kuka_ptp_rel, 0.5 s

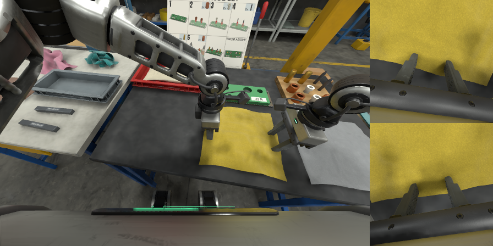R joints 107 87 -120 132 -94 73 -35, 301 -299 835, 3 14 -99, 99 -17 0, 51. L joints 106 -1 -116 98 -75 55 -8, 344 -89 835, -2 -14 -99, -99 16 0, 50. Torso joints 342. Base. Head 0 55. Camera 112 0 1204, 58 0 -82, 0 -100 0

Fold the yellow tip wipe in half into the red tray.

R: PTP_REL {A1 -0.10, A2 -0.07, A3 -0.04, A4 -0.12, A5 -0.07, A6 -0.05, A7 -0.06}
R: GRIP(46.5)
L: PTP_REL {A1 -0.10, A2 -0.03, A3 -0.06, A4 -0.07, A5 -0.06, A6 -0.06, A7 -0.04}
L: GRIP(43.5)
